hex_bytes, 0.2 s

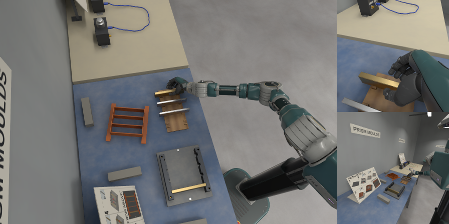R 109 1236 705, -58 80 -14, -23 0 97, 30, tips 15 24 124, 21 69 125, 4 69 125, -12 70 122, -28 72 109. Base. Camera 1294, 7 91 42, 100 -8 0

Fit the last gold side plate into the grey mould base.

79380488D800800800B03800800800800800800800800800800800800800800800800800800
